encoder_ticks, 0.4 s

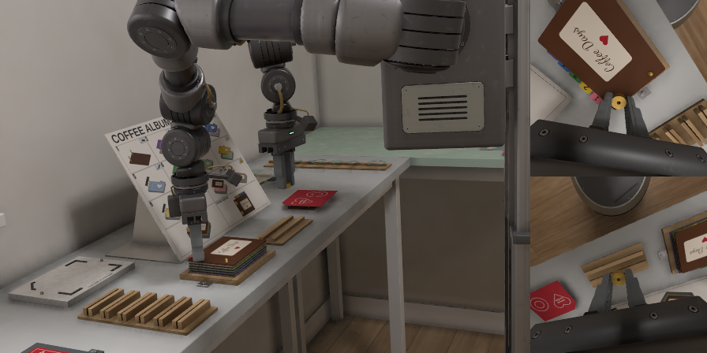R joints 99 28 -114 134 -70 -8 -145, 376 -198 123, 0 0 -100, 37 93 0, 21. L joints 100 -4 -134 90 -46 9 -154, 501 39 50, 0 0 -100, -37 93 0, 21. Torso joints 761. Base. Camera 42 1255 499, 24 -94 -24, -97 -23 -8
3178,2367,752,3576,1251,1963,398,21,3185,1999,527,3077,1528,2155,298,21,761,0,0,2048

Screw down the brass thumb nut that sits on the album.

3177,2368,752,3576,1251,1962,397,18,3157,2020,579,3067,1470,2136,548,32,761,0,0,2048
